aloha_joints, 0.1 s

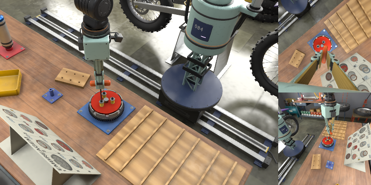R joints 3 49 76 0 55 43, 959 -46 215, 0 0 -100, 72 70 -1, 16. Torso joints 167. Base. Camera 1454 472 960, -55 -37 -75, -61 79 6
[0.048, 0.857, 1.327, -0.006, 0.961, 0.755, 0.09, 0.167, 0.000, 0.000, 0.000]

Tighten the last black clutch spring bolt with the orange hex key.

[0.051, 0.856, 1.333, 0.004, 0.949, 1.112, 0.01, 0.167, 0.000, 0.000, 0.000]
